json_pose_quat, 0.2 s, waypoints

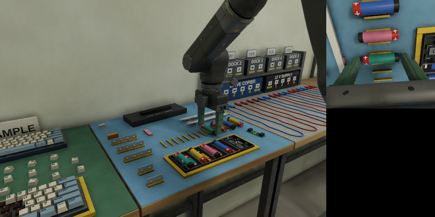R 540 -62 23, 0 0 -100, -100 0 0, 75. Base. Camera 17 410 337, 82 -46 -34, -50 -87 -2
{"arm": {"position": [0.540, -0.062, 0.023], "rotation": [0.000, -0.707, 0.707, 0.002], "gripper": 0.075}, "base": [0.000, 0.000, 0.000]}

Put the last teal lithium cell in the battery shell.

{"arm": {"rotation": [0.001, -0.707, 0.707, 0.001], "gripper": 0.058}}
